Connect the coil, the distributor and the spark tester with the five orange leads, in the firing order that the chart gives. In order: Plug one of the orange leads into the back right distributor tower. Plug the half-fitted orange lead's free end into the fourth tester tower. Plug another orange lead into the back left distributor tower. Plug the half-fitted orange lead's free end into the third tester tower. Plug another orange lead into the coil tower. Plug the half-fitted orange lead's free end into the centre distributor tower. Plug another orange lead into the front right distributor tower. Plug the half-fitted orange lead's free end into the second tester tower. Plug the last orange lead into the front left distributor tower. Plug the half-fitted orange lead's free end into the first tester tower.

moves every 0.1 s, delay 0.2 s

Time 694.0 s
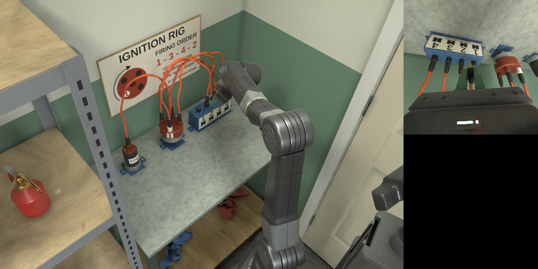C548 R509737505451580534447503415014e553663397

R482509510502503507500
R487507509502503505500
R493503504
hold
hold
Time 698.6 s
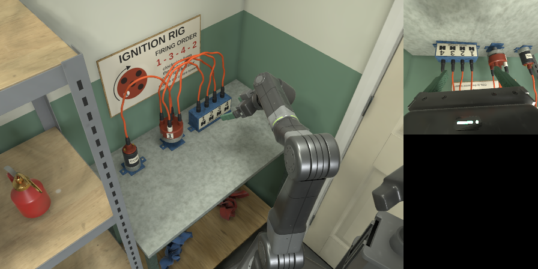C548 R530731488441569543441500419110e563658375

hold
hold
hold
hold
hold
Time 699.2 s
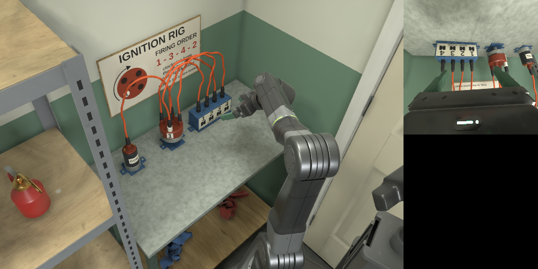C548 R529731488441569543441500419110e563658375

done
